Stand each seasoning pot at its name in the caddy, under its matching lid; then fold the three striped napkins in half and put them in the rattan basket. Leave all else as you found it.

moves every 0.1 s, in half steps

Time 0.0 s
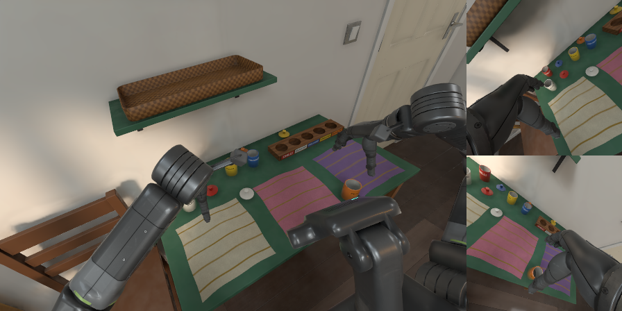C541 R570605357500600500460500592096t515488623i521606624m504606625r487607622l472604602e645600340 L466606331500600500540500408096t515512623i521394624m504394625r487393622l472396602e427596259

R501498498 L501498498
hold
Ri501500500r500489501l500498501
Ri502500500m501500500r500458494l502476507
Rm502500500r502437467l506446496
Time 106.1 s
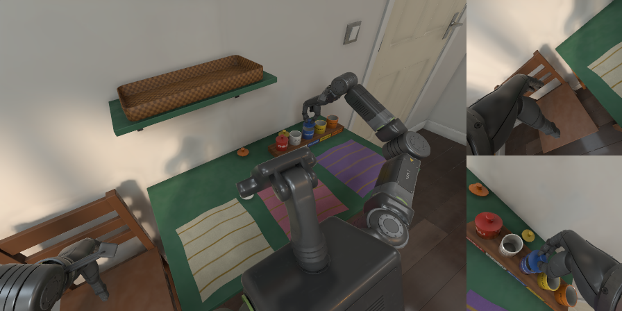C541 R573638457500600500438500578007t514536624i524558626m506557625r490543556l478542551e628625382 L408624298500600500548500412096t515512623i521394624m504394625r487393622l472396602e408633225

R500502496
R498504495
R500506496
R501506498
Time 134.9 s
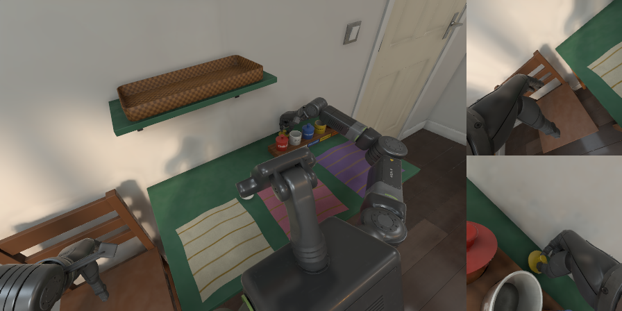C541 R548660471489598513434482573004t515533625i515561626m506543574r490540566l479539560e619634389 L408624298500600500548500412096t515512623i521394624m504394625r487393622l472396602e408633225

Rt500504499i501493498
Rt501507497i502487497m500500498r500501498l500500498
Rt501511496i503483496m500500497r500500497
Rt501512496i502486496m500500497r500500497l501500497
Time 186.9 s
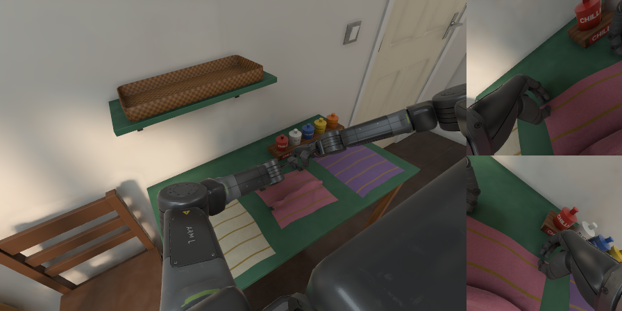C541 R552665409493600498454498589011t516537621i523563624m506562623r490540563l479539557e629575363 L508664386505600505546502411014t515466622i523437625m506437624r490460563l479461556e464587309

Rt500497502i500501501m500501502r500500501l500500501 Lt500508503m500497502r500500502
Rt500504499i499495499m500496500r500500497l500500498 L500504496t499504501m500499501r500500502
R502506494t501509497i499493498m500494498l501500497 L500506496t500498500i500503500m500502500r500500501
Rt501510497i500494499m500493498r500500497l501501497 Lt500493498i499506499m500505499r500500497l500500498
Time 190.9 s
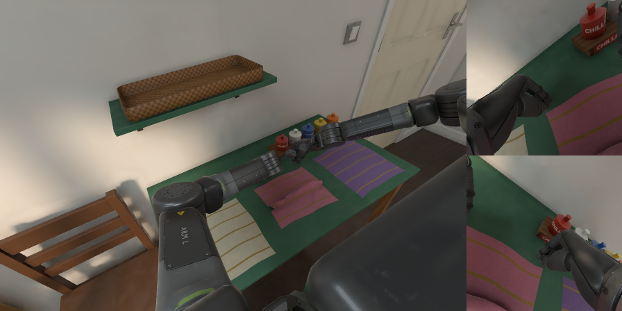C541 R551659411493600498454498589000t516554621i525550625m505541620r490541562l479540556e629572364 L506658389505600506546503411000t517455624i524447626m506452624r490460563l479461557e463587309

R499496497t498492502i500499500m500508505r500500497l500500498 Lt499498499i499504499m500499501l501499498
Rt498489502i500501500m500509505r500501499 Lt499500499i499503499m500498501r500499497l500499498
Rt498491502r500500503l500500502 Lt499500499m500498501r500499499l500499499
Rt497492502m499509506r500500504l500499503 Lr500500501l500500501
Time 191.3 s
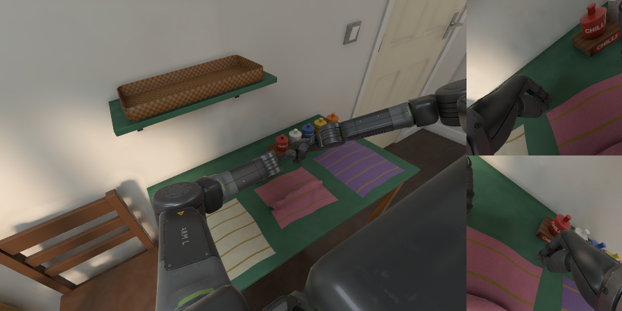C541 R550658411493600498454498589000t515552620i525549625m505540620r490541560l478540555e629572364 L506658389505600506546503411000t517456624i524447626m506452624r490459559l479460554e463587309

Rt497493501i501501500 Lt499497499r500500502
Lt499497499r500500501
Rt497494501i502502501m498510507
R500498496t497495501m498510507r500500499l501501499 Lt499498499
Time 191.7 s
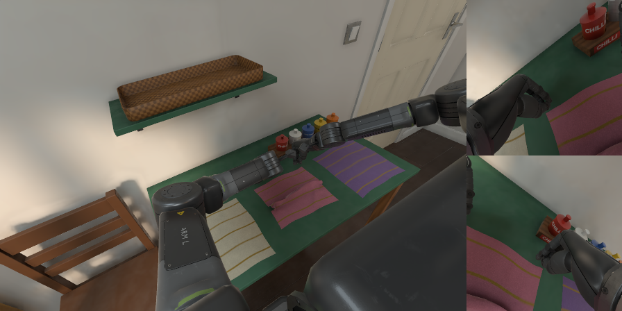C541 R550658411493600498454498589000t515551620i525548625m505538620r490541563l478539557e629572364 L506658389505600506546503411000t516456623i524447626m506452624r490459561l479460555e463587309

R500498494r500500498l501501498 L502498494
R504500489t496494501i502506502m497511506 L504500491t499499499i500503499m499498501
R506500485t496490501m497513506r500500501l500500501 L506500485t499502500i500500499m500495501r500500502l500500501
R508500479t495486502i502508502m497515507l500499503 L510502480500502500500t499506500i501495500m500492501r500501503l500501503
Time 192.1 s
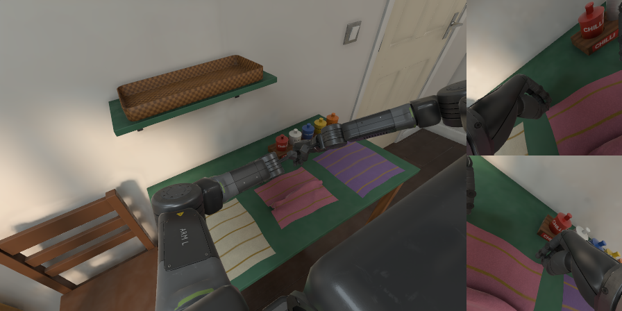C541 R551659409493600498454498589000t515550618i527552626m504543622r490541562l479540556e630573363 L507659387505600506546503411000t516457623i525447626m505449625r490459562l479460556e462587309

R507500477500502500500t495480503i502509502m497520507r500500502 L511502476t499511501i500493500m500488501r500501505l500501504
R507502475t495485503i500507501m499511503r500500502l500499502 L512504474499502497500t500507501i500495500m500494501r500501503
R507506475t499490501i500510501m501509500r500500502l500500502 L511506476t500508501i499494500m500494501r500500502
R508510478t501496501i500507500m502504499 L510510480m501497500
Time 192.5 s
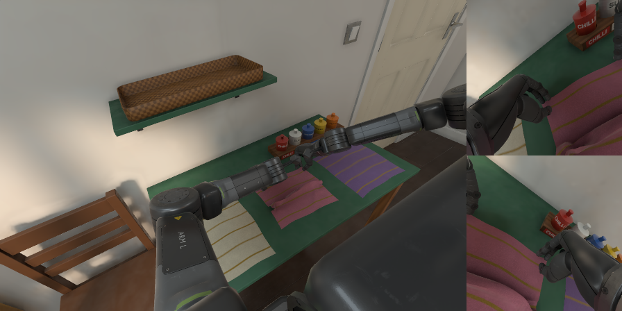C541 R553660405493600498455498589013t511531622i526558628m503560627r490541565l478539559e633573362 L510660383506600505545502411013t515467624i524439626m505439626r490460566l478461560e461588307

R506512483t502498501i499503499m502504499r500499501 L508512484t500503500
R504512489t502500501i499502498 L504512489
R500508494t502500501i499504498m501501500 L503508493
R500504496t502501501i499504499m501500500 L500506496
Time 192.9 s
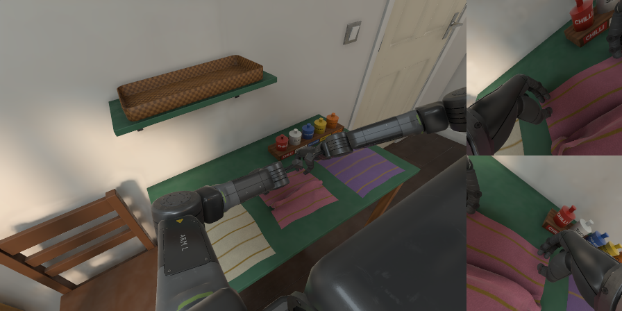C541 R554662403493600498455499589017t513530623i525561626m504562626r490540566l478539560e633575361 L511662381506600505545502411016t515469624i524438626m506438626r490460566l478461560e461590307

hold
Rm501500500
hold
Ri500499500
Rt501500501i499499500m501500499
hold
R499500497 L499500497
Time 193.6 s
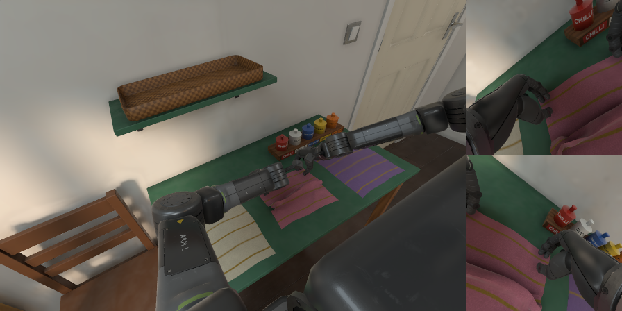C541 R554663403493600498455499589017t515531624i523562626m507562625r490540566l478539560e633575361 L511663381506600505545502411016t515469624i524438626m506438626r490460566l478461560e462591306

R499502497 L499502497
R499502497
R498502499 L501502498
R498502499 L501502498
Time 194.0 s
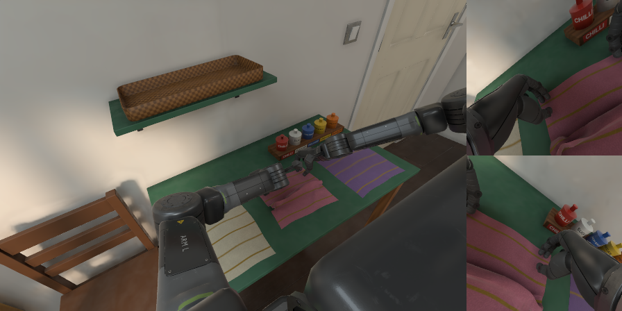C541 R554664403493600498455499589017t515531624i523562626m507562625r490540566l478539560e633576361 L511664381506600505545502411016t515469624i524438626m506438625r490460566l478461560e462591306

R501502498 L499504497
R501502498
Rt500501500 L498502499
R497502501 L497502501t499500500
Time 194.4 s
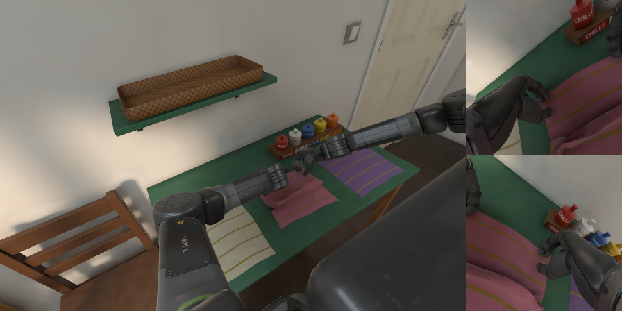C541 R554664403493600498455498589017t515531624i523562626m507562625r490540566l478539560e633576361 L511664381506600505545502411016t515469624i524438626m506438625r490460566l478461560e462591306

R496502505 L496502505
R495502509 L494502511
R496502511t501502500 L491502514t500498500
R494502515t501504499 L489502517
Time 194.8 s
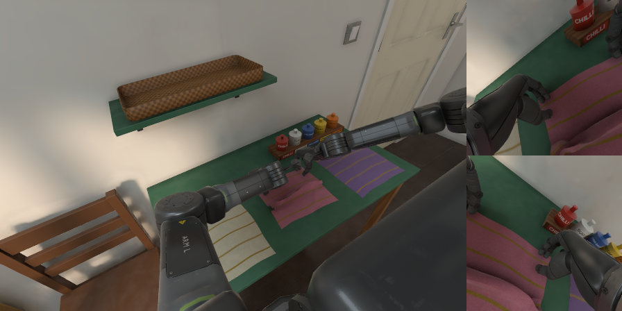C541 R553664405493600498455499589020t515527625i523562626m507562625r490540566l478539560e632576361 L510664383506600505545501411020t514473625i524438626m506438625r490460566l478461560e463591307

R494502517t501506499 L489502519t501494500
R492502516 L488502521t501493499
R492502516t500506499 L487502518t501492499
R492502516t500507498 L487502518t502492498
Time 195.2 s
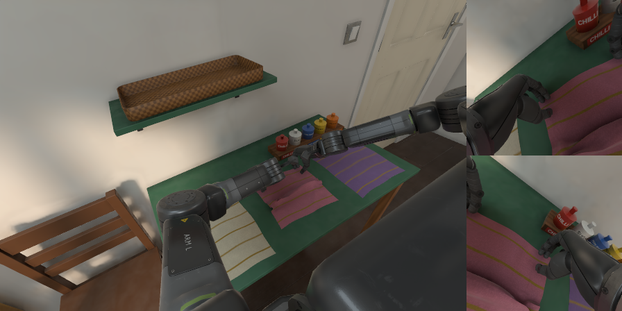C541 R552664408493600498455499589019t516529625i523562626m507562625r490540566l478539560e630576362 L508664387506600504545501411017t515470625i524438626m506438625r490460566l478461560e464591308

R492500516 L489502519t501493498
R492500516t499507498 L489500519
R492500514t499503500 L492500516
R493500512t500498501 L492500516t500499500
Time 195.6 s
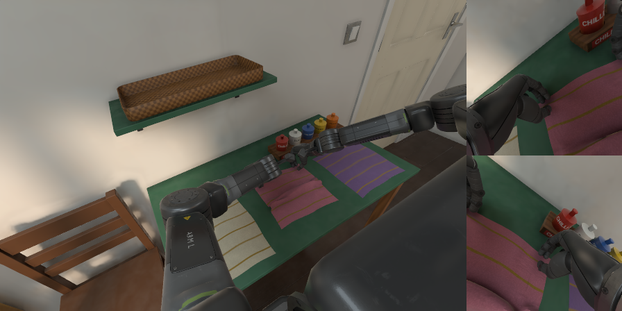C541 R550664411493600498455499589011t515535624i523561625m506561624r490540566l478539560e628576364 L507664390506600505545501411011t515465624i524438626m506440625r490460566l478461560e465590308

R495500513t500496501i501502500m500502502 L492500516t500502501m500497501
R495500513 L490500515t500503501
R495502513m500501501 L491502514t500501500
R494502511m500501500 L491502512
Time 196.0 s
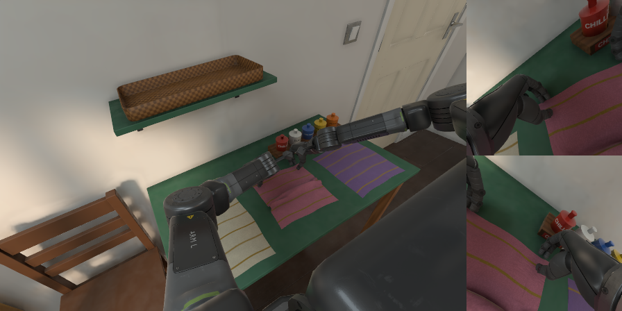C541 R550664413493600498455499589019t515528625i524563625m506562626r490540566l478539560e626576364 L506664393506600505545501411020t515473625i524438626m506437625r490460566l478461560e467590309

R495502507 L492502510m500501500
R497502507i500499500 L493502508t501494499m500501500
Rt500506499 Lt500493499
Rt500507499
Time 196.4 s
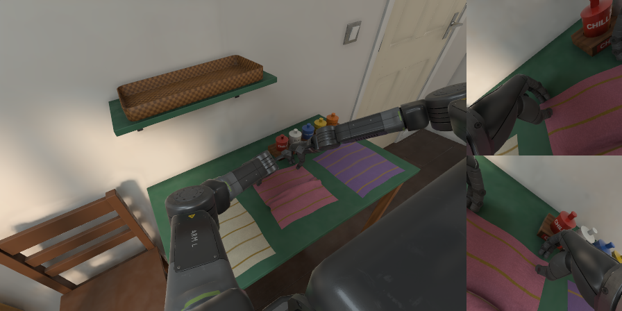C541 R549664414493600498455499589021t515527625i524562625m507563626r490540566l478539560e625576365 L505664395506600504545501411018t515471625i524438626m506438626r490460566l478461560e468590309

Rt500508498 Lt500494499
Rt500509498 Lt501495499
Rt500508498 Lt501495498
Rt500502500
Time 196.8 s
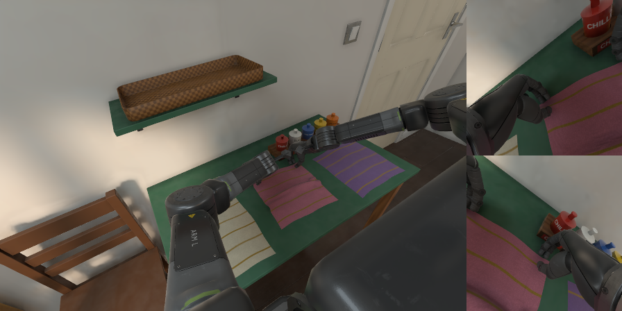C541 R549664415493600498455499589012t515535623i524562625m506561625r490540566l478539560e625576365 L505664395506600505545502411013t515466624i524438626m506439625r490460566l478461560e468590309

Rt500498501
Rt500496501 Lt500502501
Lt499503501m500498500
R499500497502502501500t500495501m500502501 Lm500497501
L498500499502500501500t499503501
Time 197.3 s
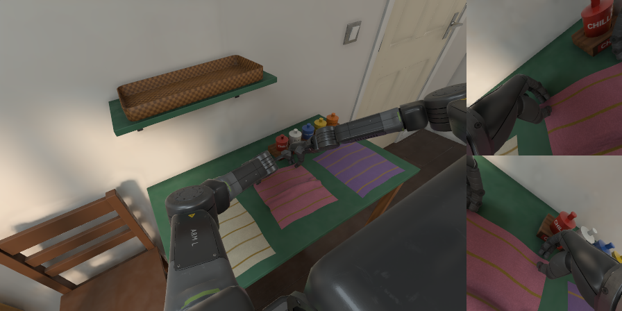C541 R549664415493600499456498590014t515533624i524562625m506562625r490540566l478539560e625576365 L505664395506600505545502411013t516466624i524438626m506438625r490460566l478461560e468590309

R499502497504500501500t499495501 L497500501504500501500m501498501
R498502499506500502500m500502501 L497502503506500502500t499504501
R497502503509500504500t500495501 L496502505507500503500
R498504506509500504500t500496501m500500499 L495502507509500505500m500501500
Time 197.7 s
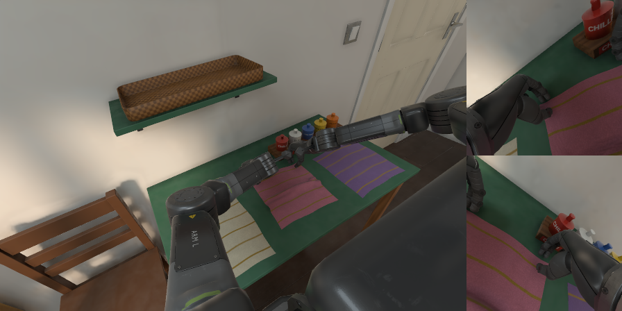C541 R548664416491599504456493589019t515529625i524562625m506564626r490540566l478539560e626578364 L504663396504600509545506411019t515471625i524438626m507437626r490460566l478461560e468590309

R498504506509500504500m500499499 L495504509509500505500
R498504506509500504500 L493504508507500503500
R498504506507500503500t500502500 L493504506506500502500t501496500
R499506504506500502500 L493504506506500502500t501494499
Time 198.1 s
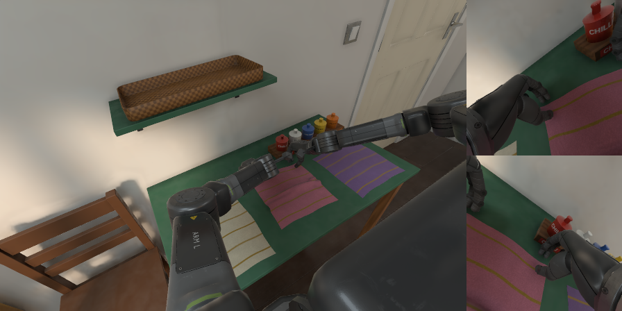C541 R548663417489599508456487589022t515525625i524562625m506563625r490540566l478539560e627579363 L504663397502599513544511411023t514476626i524438626m507438626r490460566l478461560e469591309

R499506504t500505499 Lt501491499
R499506504t500507499 Lt501490498
Rt500508498 Lt501490498
Rt500510498 Lt501492498
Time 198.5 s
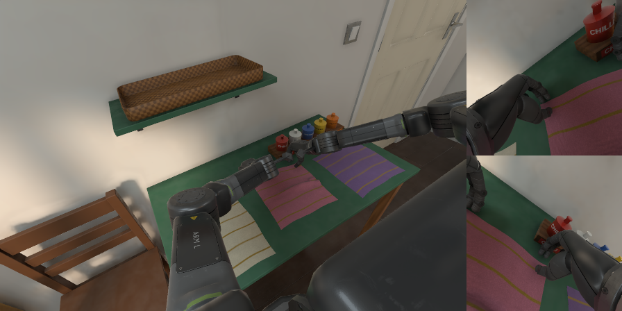C541 R548663417488599509456487589021t515527625i524562625m506563625r490540566l478539560e627580363 L503663398501599514544512411015t515467624i524438626m507438626r490460566l478461560e469591309

Rt500510498
Rt500508499
R500500500i500501500 L498498499t500499500
R500494500500500500500t500504499 L498492499498500499500
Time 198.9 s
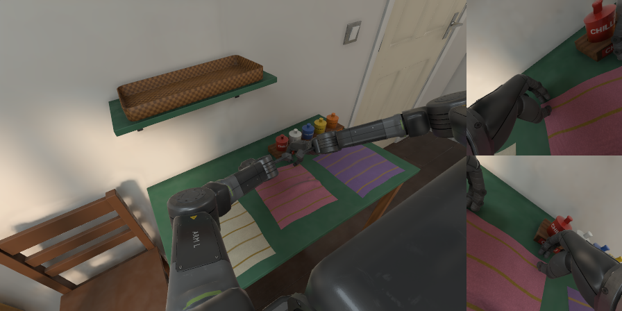C541 R548663418488599509456487589012t515535624i524562625m506563625r490540566l478539560e627580363 L503663398501599514544512411013t515465624i524438626m507438626r490460566l478461560e469591309

R498484499498502499500t500500499i500502500m500502500 L499482497498502499500t500502500i500498500m499498500e495502496
R499470497496502499500t500495500 L501468496496502499500t500504500e492504493
R504464489495502496500t500492501i500503500m500503500 L505464487496502499500t500506501i500497500m500497500e486504491
R513470471494502498500 L513468471494504498500t500506501
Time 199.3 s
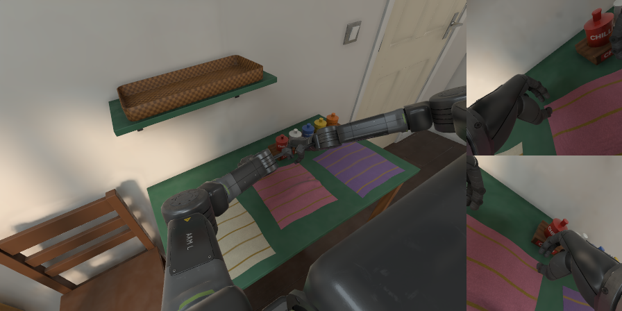C541 R548659417490599506457490589020t515530624i524565625m506565625r490540566l478539560e628577363 L504658397502599511543509410020t515470624i524435626m506435626r490460566l478461560e467591308

R520480458494502498500t500494501i500504500m500504500 L519480456t500505501i500497500m500497500
R525490450494502498500m500503500 L522490448496502499500t500504500i500497500m500497500
R526494448495502496500t500496500i500503500m500503500 L525496445494502498500
R527496446494502498500i500502500m500502500 L523496445t500503500i500497500m500497500
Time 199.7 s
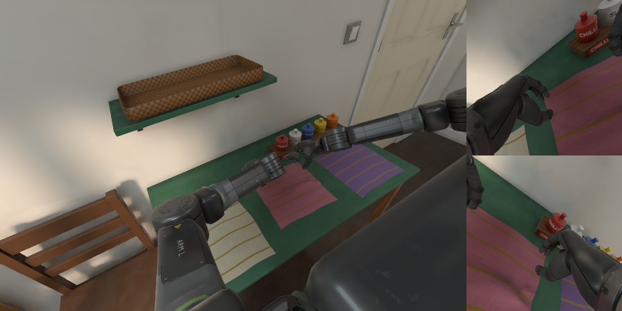C541 R554657407492600503458494590029t515525624i524569625m506569625r490540566l478539560e634575360 L508656387504600508542506409028t515475625i524432626m506432626r490460566l478461560e462593305

R526496448496502499500t500497500i500503500m500503500 L523496445496502499500t500503500
R526496448496502499500t500497500i500503500m500503500 L523498445496502499500t500504500i500497500m500496500e486504491
R523498451496502499500t500497500i500503500m500503500 L521500450495502496500
R519504460496500499500 L517504460t500503500i500497500m500497500
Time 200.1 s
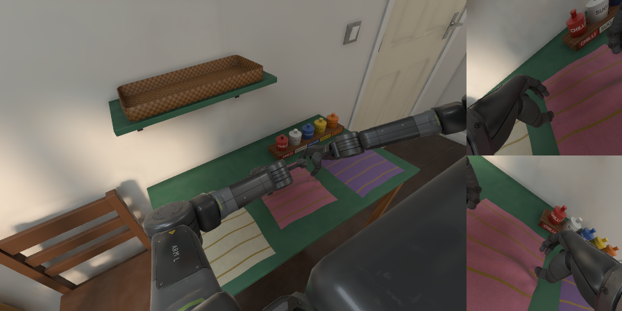C541 R559657397492600501459496591036t515521624i524572625m506573625r490540566l478539560e640573356 L513656376505600506541503409035t515478625i524428626m506428626r490460566l478461560e459594303

R513510471 L513510471
R506514485498500499500 L506512483t500501500
R502512494e494500504 L500512494498500499500
L499506497
